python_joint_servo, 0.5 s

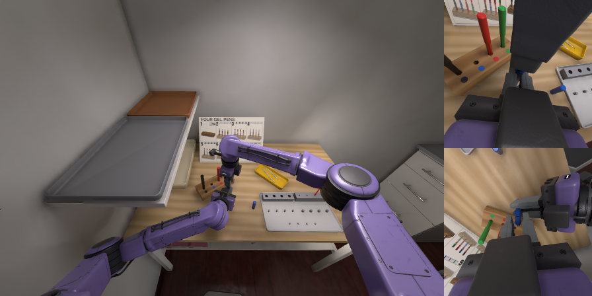R joints 93 11 80 73 -54 -99 -157, 544 3 941, 0 -1 -100, -93 36 0, 20. L joints 34 27 112 108 -32 75 -136, 545 3 872, 84 -21 -50, -24 -97 0, 11. Torso joints 767. Base. Camera 135 6 1492, 76 5 -65, 7 -100 0
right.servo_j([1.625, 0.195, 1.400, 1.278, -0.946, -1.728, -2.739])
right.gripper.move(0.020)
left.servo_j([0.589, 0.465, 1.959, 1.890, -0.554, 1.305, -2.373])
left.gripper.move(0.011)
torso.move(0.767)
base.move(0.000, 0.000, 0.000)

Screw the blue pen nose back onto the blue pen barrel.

right.servo_j([1.639, 0.190, 1.378, 1.274, -0.933, -1.711, -2.634])
right.gripper.move(0.008)
left.gripper.move(0.000)
